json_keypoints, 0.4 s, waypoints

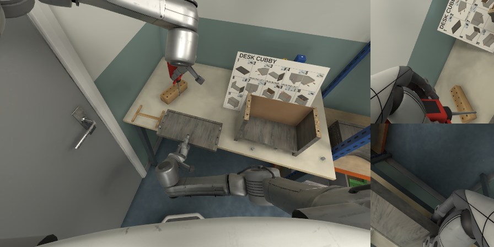R 529 -54 838, 92 -39 9, 8 -4 -100, 11, tips 16 35 134, 24 62 136, 3 63 135, -11 62 131. L 651 -27 1137, 28 38 -88, -82 57 -2, 36, tips 14 -24 134, 27 -76 136, 7 -75 135, -11 -74 131. Base. Head -5 56. Camera 128 -7 1573, 55 -5 -83, -9 -100 0
{"right": {"points": [419.2, -7.8, 827.1, 527.9, -53.9, 853.5, 530.6, -55.0, 822.7], "thumb": [16.1, 35.2, 133.6], "index": [24.2, 62.2, 135.8], "middle": [2.8, 62.5, 134.6], "ring": [-11.3, 62.2, 131.3]}, "left": {"points": [617.9, -72.4, 1243.4, 628.2, -11.3, 1136.9, 674.2, -42.8, 1137.8], "thumb": [14.2, -23.7, 133.7], "index": [26.6, -76.2, 135.8], "middle": [6.9, -75.1, 134.7], "ring": [-10.5, -73.7, 131.3]}, "base": [0.0, 0.0, 0.000], "head": [-0.089, 0.976]}

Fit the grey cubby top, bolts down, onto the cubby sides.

{"right": {"points": [402.2, -14.0, 864.7, 511.8, -59.8, 884.4, 513.9, -59.0, 864.4], "thumb": [22.1, 88.2, 98.7], "index": [18.7, 26.6, 115.6], "middle": [5.3, 45.6, 125.7], "ring": [-11.0, 53.2, 127.4]}, "left": {"points": [617.3, -72.8, 1244.4, 634.0, -15.9, 1138.1, 667.3, -38.7, 1138.8], "thumb": [23.2, -73.7, 109.6], "index": [22.4, -46.6, 125.6], "middle": [5.7, -62.1, 129.7], "ring": [-10.4, -65.8, 129.1]}, "base": [0.0, 0.1, 0.000]}
